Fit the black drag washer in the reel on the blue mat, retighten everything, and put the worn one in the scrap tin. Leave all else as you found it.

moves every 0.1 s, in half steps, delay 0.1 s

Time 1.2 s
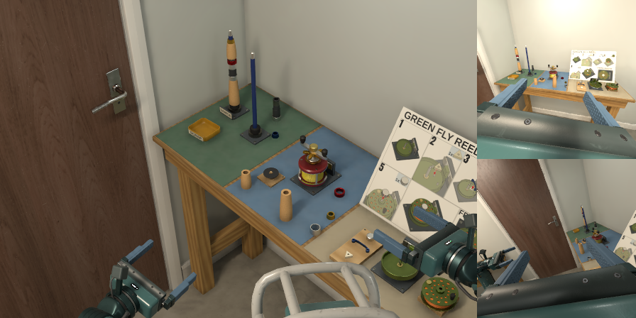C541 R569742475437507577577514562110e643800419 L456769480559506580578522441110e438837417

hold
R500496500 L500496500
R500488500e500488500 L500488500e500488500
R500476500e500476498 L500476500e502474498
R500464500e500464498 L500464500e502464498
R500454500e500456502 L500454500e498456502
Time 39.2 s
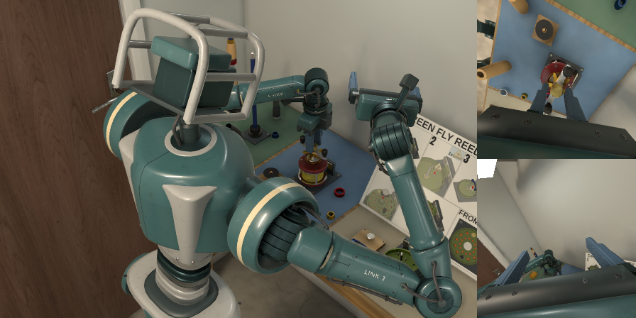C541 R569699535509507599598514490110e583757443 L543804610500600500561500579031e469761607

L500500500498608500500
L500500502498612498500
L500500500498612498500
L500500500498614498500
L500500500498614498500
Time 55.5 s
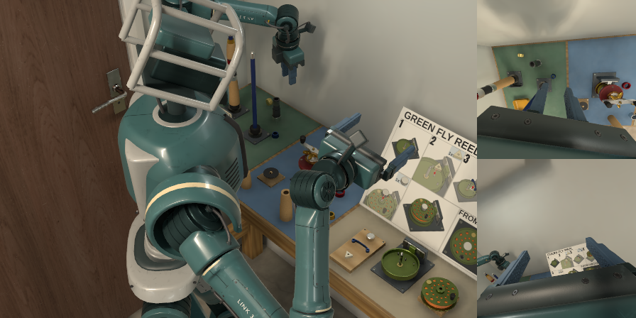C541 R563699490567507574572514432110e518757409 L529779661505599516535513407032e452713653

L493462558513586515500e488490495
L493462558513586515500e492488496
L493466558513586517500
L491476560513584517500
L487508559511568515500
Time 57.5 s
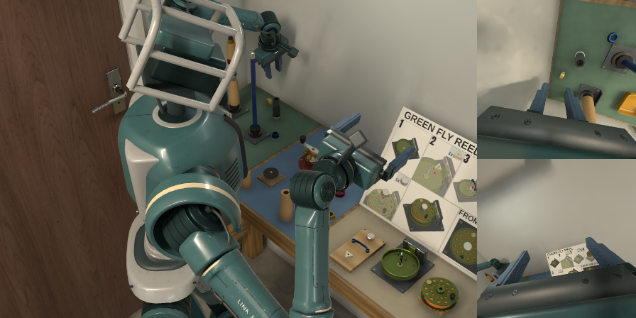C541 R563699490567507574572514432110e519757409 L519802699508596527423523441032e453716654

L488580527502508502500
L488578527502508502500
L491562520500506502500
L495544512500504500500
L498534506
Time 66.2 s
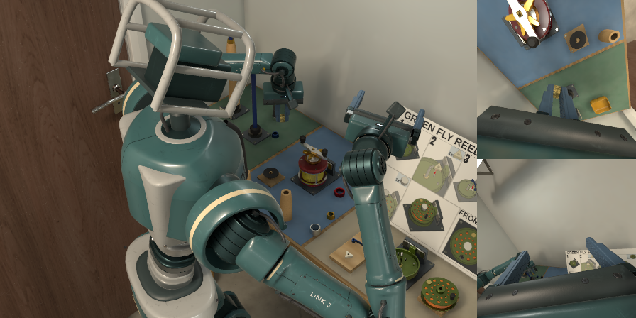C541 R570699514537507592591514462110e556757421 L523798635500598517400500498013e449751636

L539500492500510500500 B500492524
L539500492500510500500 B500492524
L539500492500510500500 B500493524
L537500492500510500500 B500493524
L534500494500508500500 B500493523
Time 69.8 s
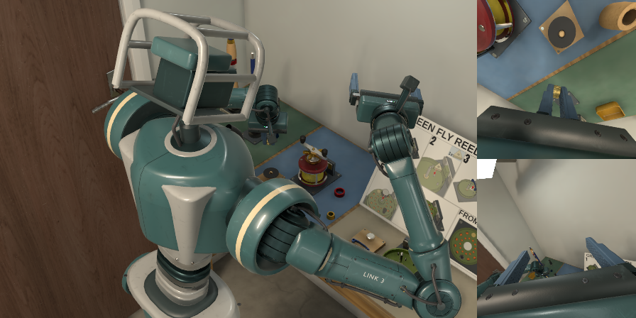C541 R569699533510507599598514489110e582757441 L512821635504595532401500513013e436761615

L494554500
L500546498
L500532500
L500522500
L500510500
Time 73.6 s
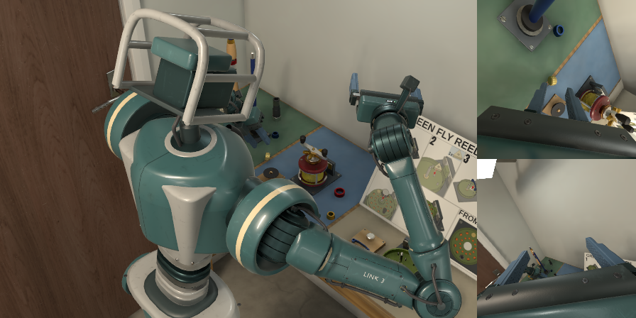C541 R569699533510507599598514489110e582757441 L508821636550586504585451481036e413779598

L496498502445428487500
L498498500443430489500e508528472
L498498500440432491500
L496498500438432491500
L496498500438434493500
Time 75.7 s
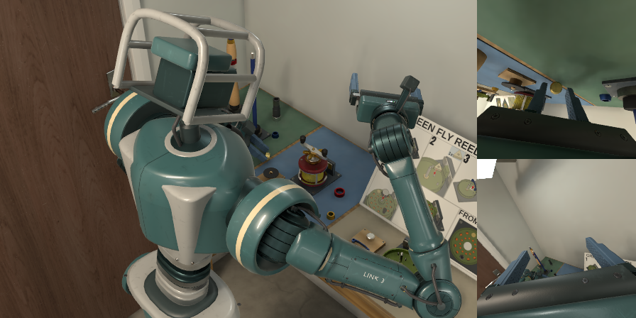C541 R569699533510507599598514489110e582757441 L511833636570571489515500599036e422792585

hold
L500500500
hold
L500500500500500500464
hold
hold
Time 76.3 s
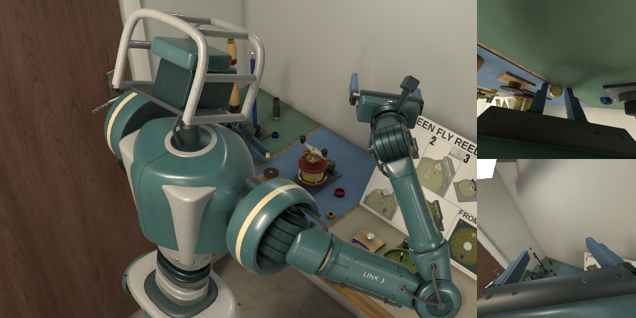C541 R569699533510507599598514489110e582757441 L511834636570571489515500599028e422793585

hold
L500496500
L500474502502500500500e498498502
L502452502508506500500e494494506
L506452500528524498500
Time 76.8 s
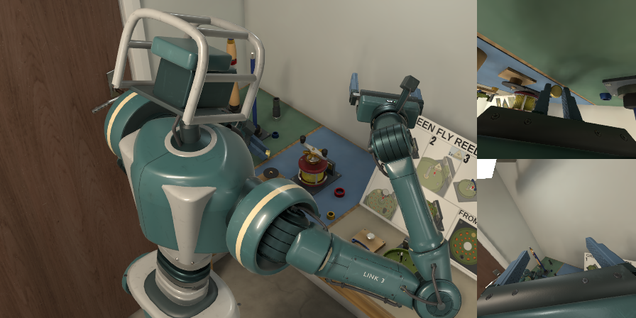C541 R569699533510507599598514489110e582757441 L511830636570571490515499599022e422793585

L510464501548544495500
L512480501560554493500
L512492501564556494500
L512498501564556494500
L512498501564556496500
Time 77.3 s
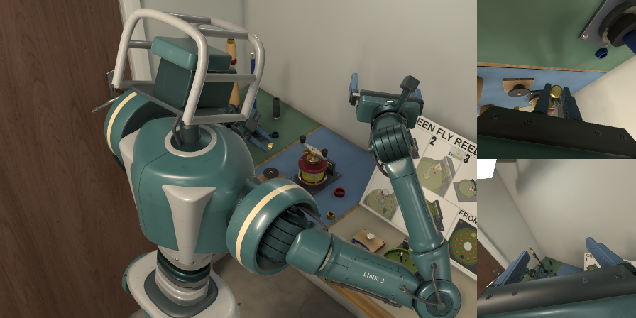C541 R569699533510507599598514489110e582757441 L513824636570572495552454572022e419790588

L512500501566556498500
L512500501566556500500
L512498501564558500500
L512498501564558502500
L512500501564556502500
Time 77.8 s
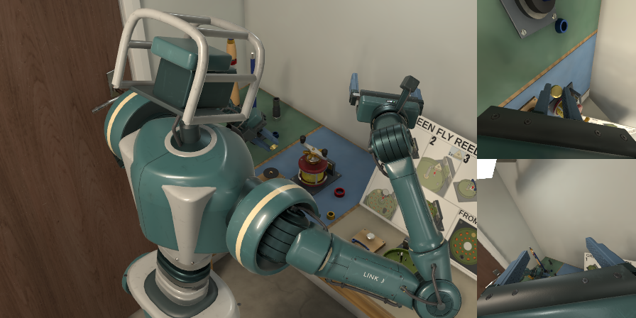C541 R569699533510507599598514489110e582757441 L517823636570572502572430500022e417786591

L512500501566556504500
L512500501566558506500
L512500501566558506500
L512500501564558506500
L510502501564556508500
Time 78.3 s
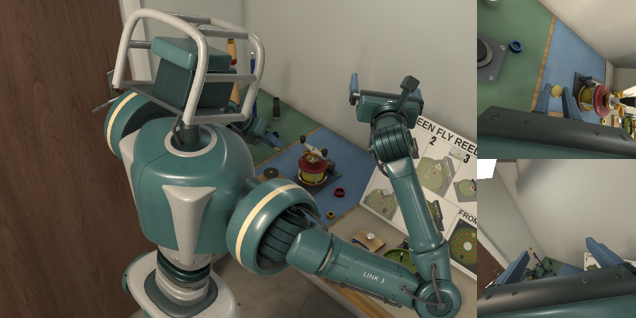C541 R569699533510507599598514489110e582757441 L520823636570571509554457428022e415783595

L510508501562554509500
L510518501556548509500
L506532500536532506500
L502542500516514503500
L500538498
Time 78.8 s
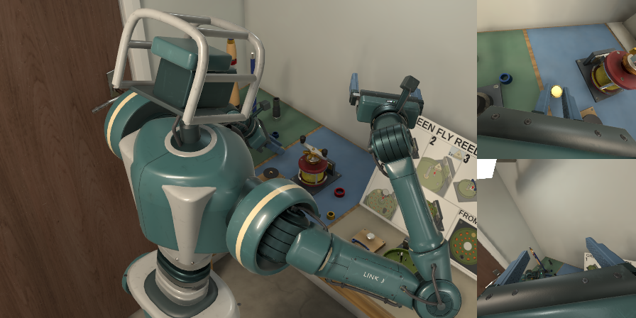C541 R569699533510507599598514489110e582757441 L522828636569571514520499402022e416780598

L500528498500500500500
L500512500
hold
hold
L500502500500500500510
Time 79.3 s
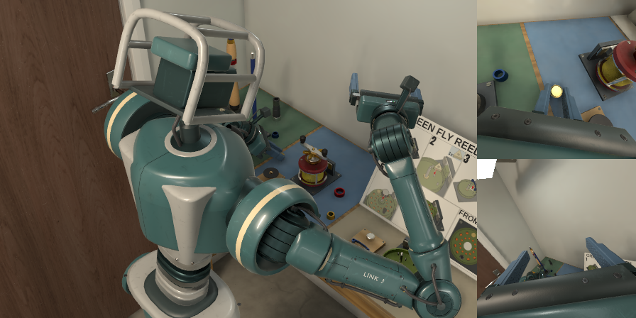C541 R569699533510507599598514489110e582757441 L522833636569571514520500402022e417782597

L500502500500500500509
hold
hold
L500484500
L500460500
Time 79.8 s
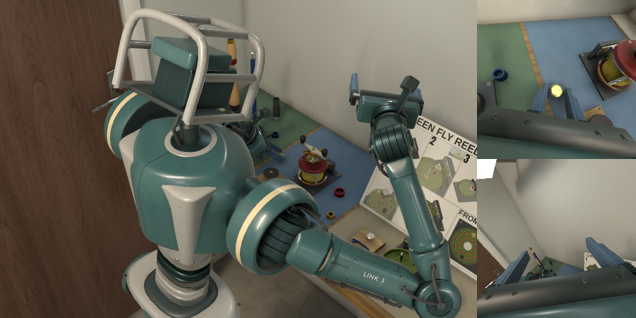C541 R569699533510507599598514489110e582757441 L522833636569571514520500402031e417782597

L502436500502502502500
L504420498504504506500
L511410489511510519505
L519404477522518537500
L528402468529526552500
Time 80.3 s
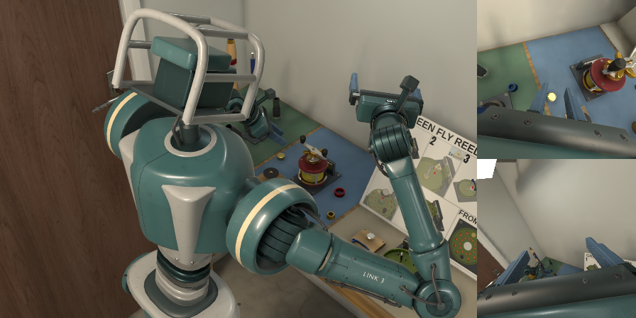C541 R569699533510507599598514489110e582757441 L524813634563576516514508401036e416776602

L532400462529534560500
L539414454523544561500e638460536
L545444444513556561500e645460520
L550480437501566556500e634464504
L552506433489570547500e621468489
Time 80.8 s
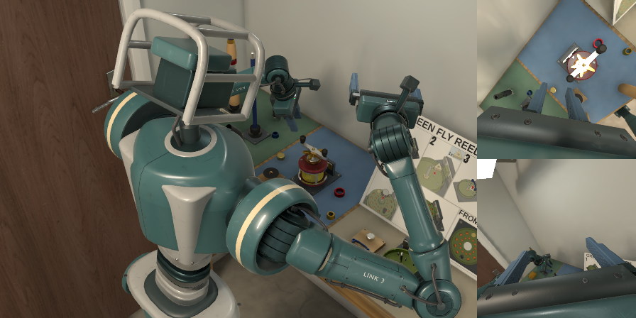C541 R569699533510507599598514489110e582757441 L534793622523596517466524409036e446766612

L548520439482564537500e597462487
L537520452482550527500e571466488
L524512473489530515500
L511506487
L502500496498502500500
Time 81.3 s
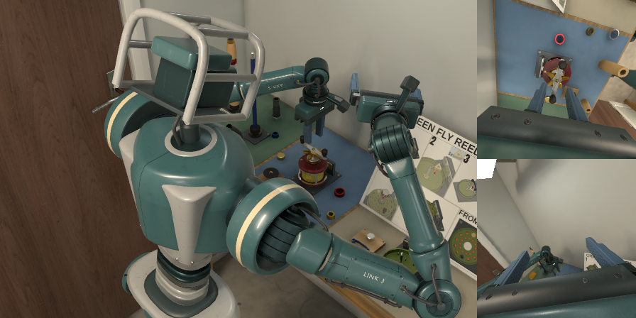C541 R569699533510507599598514489110e582757441 L544797610499600501426500433036e470758609

hold
hold
Le496494506
Le495480512
L500500502e493468516
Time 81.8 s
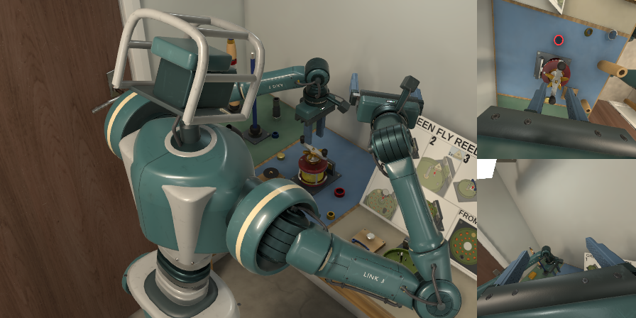C541 R569699533510507599598514489110e582757441 L543797610500600500426500433036e470757609

Le495464516
Le495466514
hold
hold
hold
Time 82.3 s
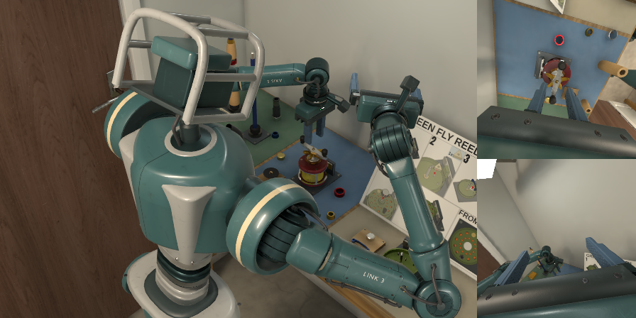C541 R569699533510507599598514489110e582757441 L543797610500600500426500433036e469750612

L500518498500502500500
L502534498500504500500
L502540498
L502534498
L500528498
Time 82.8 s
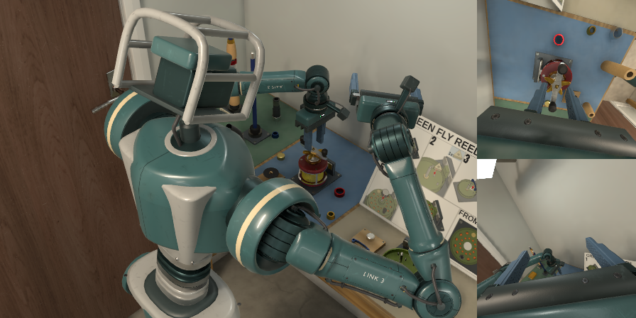C541 R569699533510507599598514489110e582757441 L544803610500600500425500434036e469752612

L500524500
L500514500
L500506500
hold
hold
L500500500500500500464
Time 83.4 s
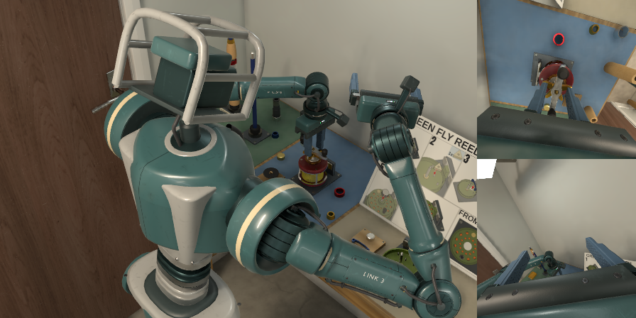C541 R569699533510507599598514489110e582757441 L544808609500600500425500434036e469754611

hold
hold
hold
hold
hold
L500494500
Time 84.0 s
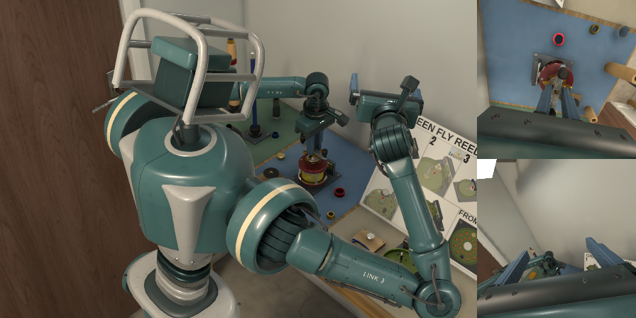C541 R569699533510507599598514489110e582757441 L544808609500600500425500434019e469754611

L500474500
L496452504500496500500
L477448519500474500500
L456460536500448500500
L441478549500428500500
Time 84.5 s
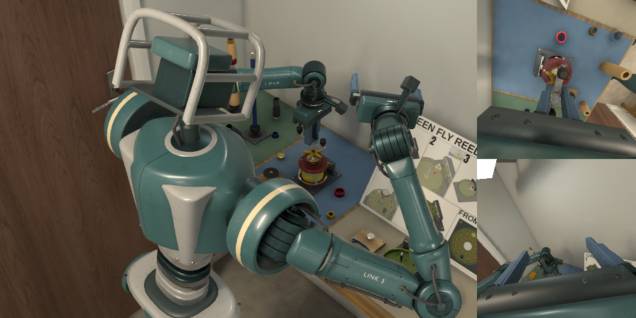C541 R569699533510507599598514489110e582757441 L541799612500600500434500425019e467751613

L433494554500418502500
L429508556500416502500
L431520556500414502500
L433542554500416500500
L431562554502418502500
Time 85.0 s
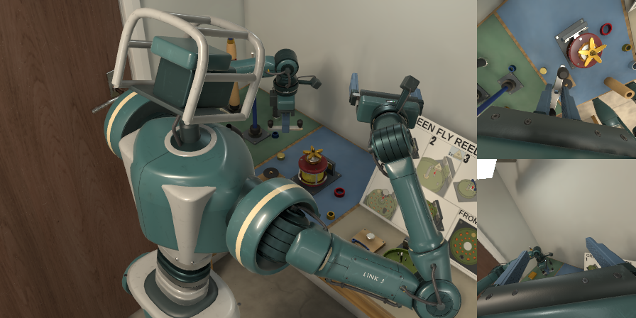C541 R569699533510507599598514489110e582757441 L523800627500600499504499400019e450751617

L435580550502422502500
L443590545502430500500
L454592535502446500500
L466588526502462500500
L483578513500480500500
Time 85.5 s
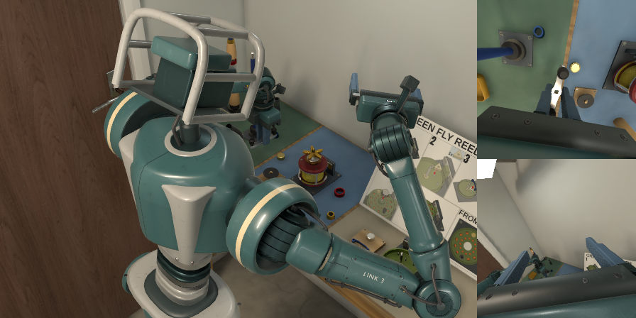C541 R569699533510507599598514489110e582757441 L508822639500600500561500421019e437758616

L496564502
L500546498
L500528498
L500512502
hold
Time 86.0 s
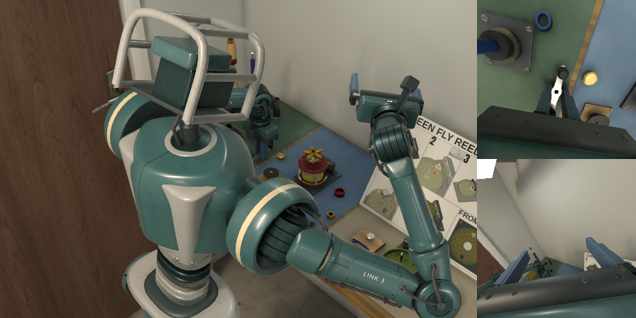C541 R569699533510507599598514489110e582757441 L507836639500600500566500425019e438763614

hold
hold
L500502500
L500504500
hold
hold
L500504500500498500517
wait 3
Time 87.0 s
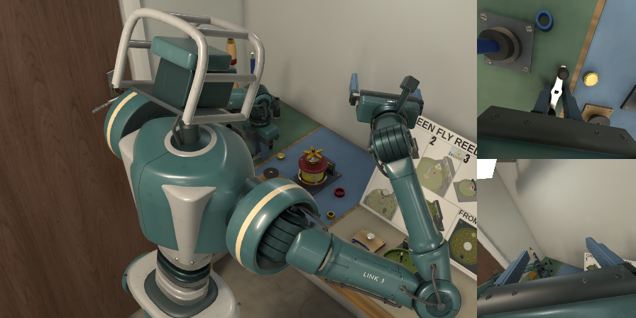C541 R569699533510507599598514489110e582757441 L507836639500600500566500425028e438764613

hold
hold
L500488502
L500464502
L504438498502502498500
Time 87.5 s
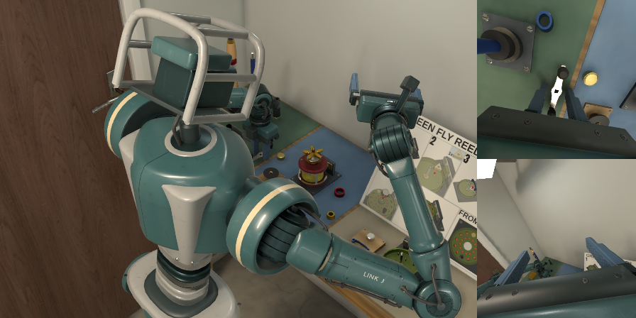C541 R569699533510507599598514489110e582757441 L507834640500600500566500425036e438763614

L506424496502506498500
L519416487508522492526
L539410476519544485500
L556408465527560481500
L564412460531568484500
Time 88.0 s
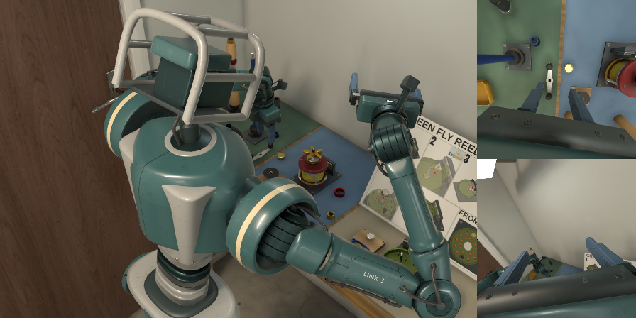C541 R569699533510507599598514489110e582757441 L513812636509599510547504412053e434756617

L567428454526574493500
L567448448520578505500
L565474444511580517500
L561494443501578524500
L559508441492578528500
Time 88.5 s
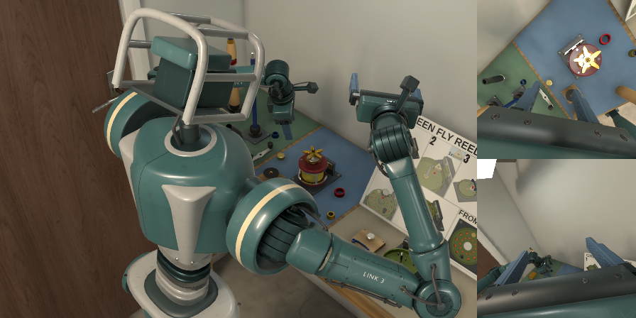C541 R569699533510507599598514489110e582757441 L530798622517597517479520404062e443752618

L557516443486576529500
L547516451485566525500
L536512462487550517500
L521506477492530508500
L509502490496514504500
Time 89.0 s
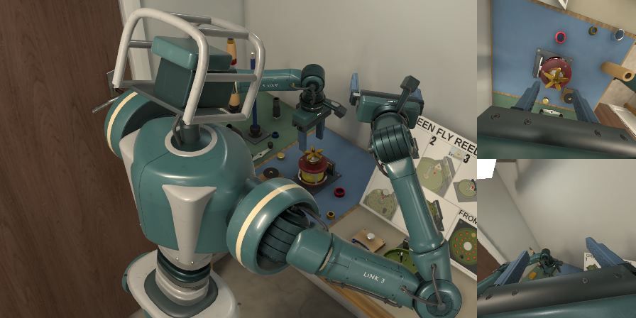C541 R569699533510507599598514489110e582757441 L542801609501600501427501432062e466751613

hold
L500500500
hold
L500506498500490498500
L500514498500472500500
L500524498500458500500
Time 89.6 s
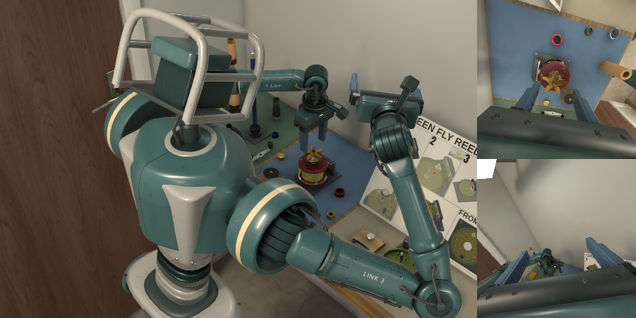C541 R569699533510507599598514489110e582757441 L543802609500600500426500432062e468751612

L500528496502458500500
L498532496502468500500
L500530498500484500500
L500524500
L500512500
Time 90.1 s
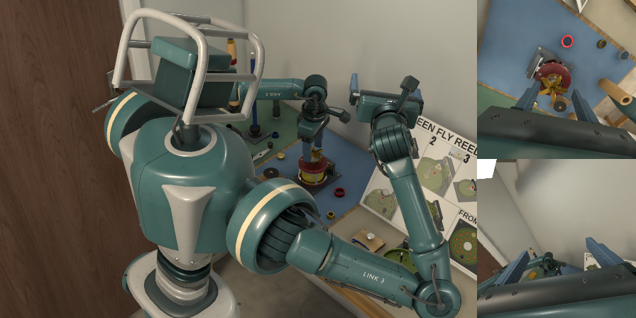C541 R569699533510507599598514489110e582757441 L543809608500600500450500414062e468755611

hold
hold
L482498503
L464498506
L454500497
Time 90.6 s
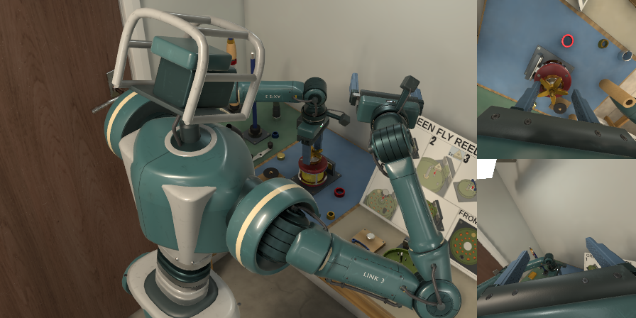C541 R569699533510507599598514489110e582757441 L542811608500600500449500414062e466755611

L457500482
L468500468
L480500461
L496500456
L512500457
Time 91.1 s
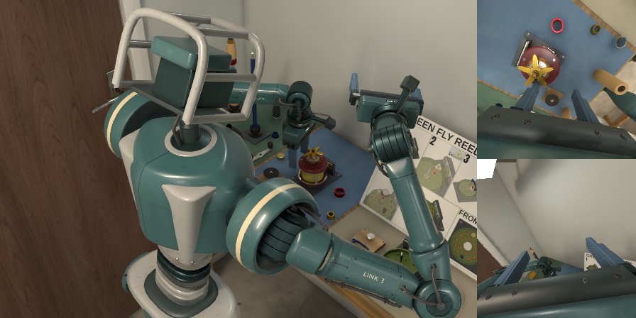C541 R569699533510507599598514489110e582757441 L532810603501600500450500414062e458756614

L528500462
L538500474
L543500488
L544498504
L539498520
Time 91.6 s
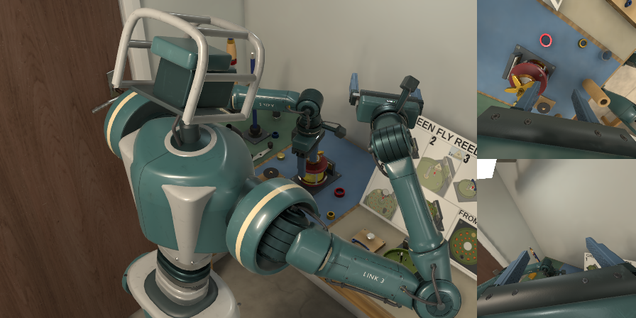C541 R569699533510507599598514489110e582757441 L539811595500600500450500414061e466758611

L532500532
L518500539
L504500544
L487498545
L474500537
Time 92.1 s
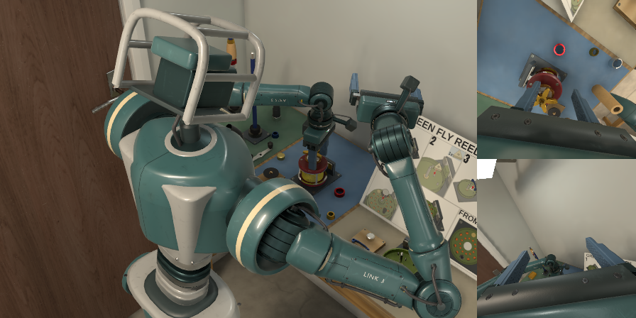C541 R569699533510507599598514489110e582757441 L546810603500600500449500414061e471755609

L465500524
L457500514
L456500498
L459500482
L470500468
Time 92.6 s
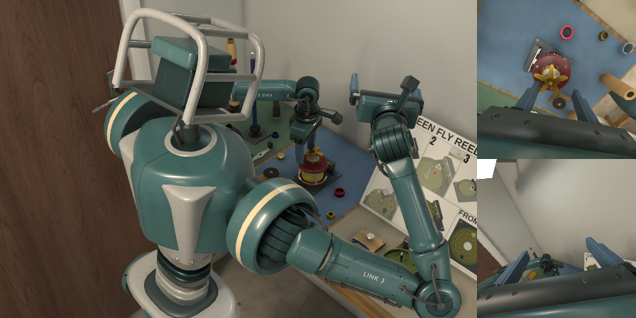C541 R569699533510507599598514489110e582757441 L537810608501600500449500414062e461755613

L480500459
L496500456
L510500457
L526500461
L538498472
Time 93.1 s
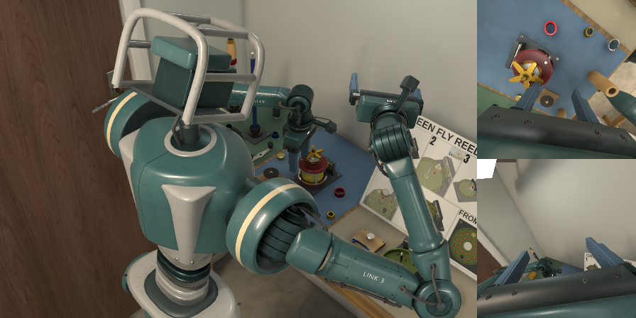C541 R569699533510507599598514489110e582757441 L533810598500600500450500414062e459757613

L543498488
L544500504500500500500
L539500520
L532500530
L518500541
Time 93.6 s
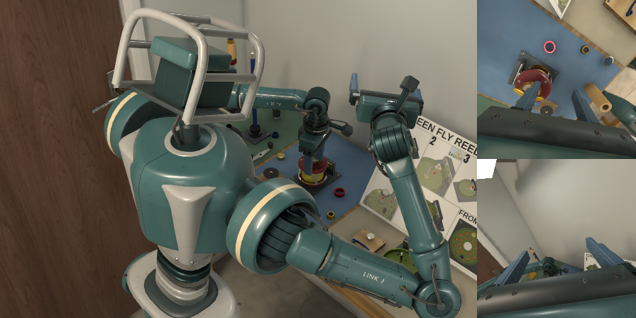C541 R569699533510507599598514489110e582757441 L544810596500600500450500414061e470756609

L504500544
L488500543
L478500537
L483500523
hold
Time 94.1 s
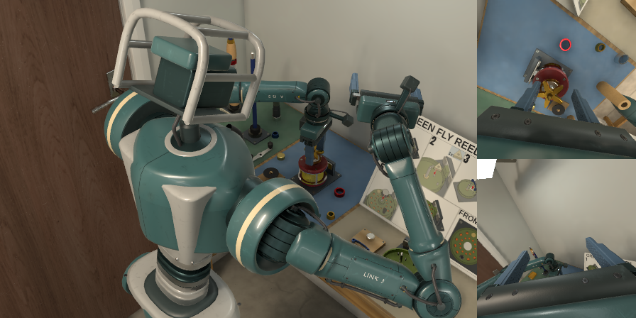C541 R569699533510507599598514489110e582757441 L544810607500600500450500414061e469755611

hold
hold
L482500503
L462498504
L454498495
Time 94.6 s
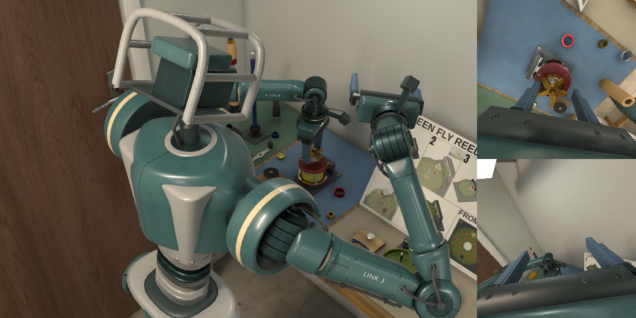C541 R569699533510507599598514489110e582757441 L543810608500600500450500414062e466755612

L461500482
L470500470
L480500461
L496500456
L510500457
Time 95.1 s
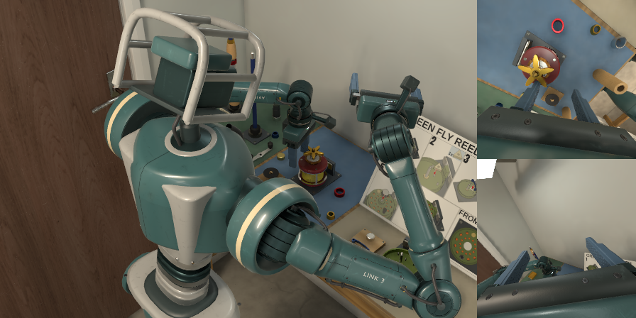C541 R569699533510507599598514489110e582757441 L532810603500600500450500414062e458756614

L526500463
L538500472
L545498488
L544498504
L539500520
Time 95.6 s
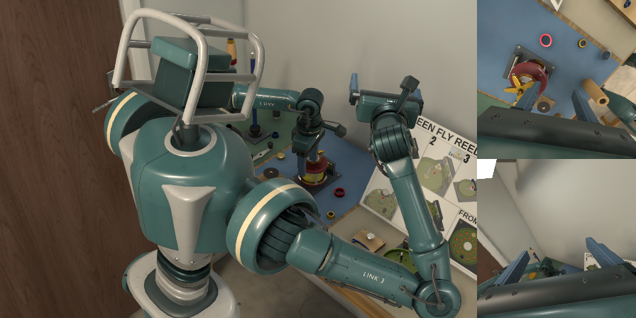C541 R569699533510507599598514489110e582757441 L539810595500600500450500414061e466757611

L530500530
L518500541
L505500546
L488500543
L474500537
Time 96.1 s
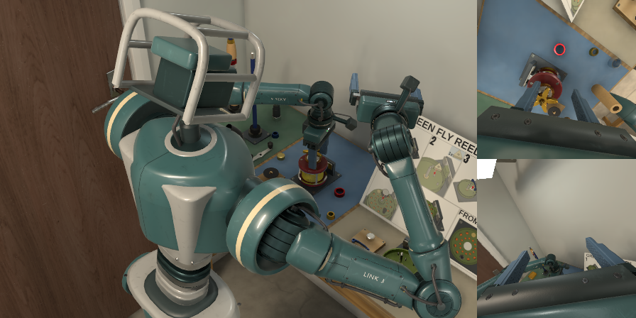C541 R569699533510507599598514489110e582757441 L546810603500600500450500414061e471755609

L462500526
L457500514
L456500496
L461500480e463512508
L470498468
